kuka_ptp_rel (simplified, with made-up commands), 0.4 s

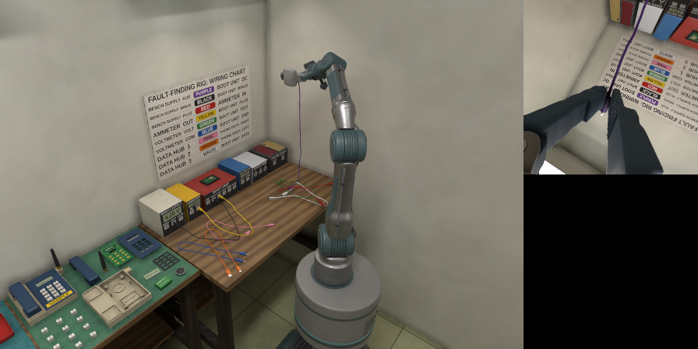R joints 49 -8 76 34 56 -47, 451 -311 629, 86 -29 -42, 23 96 -18, 8. Torso joints 23. Base. Camera -455 1008 1087, 56 -66 -51, -77 -64 -1

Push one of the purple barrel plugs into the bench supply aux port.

PTP_REL {A1 0.21, A2 1.29, A3 -9.47, A4 -0.77, A5 5.16, A6 6.01}
GRIP(7.9)
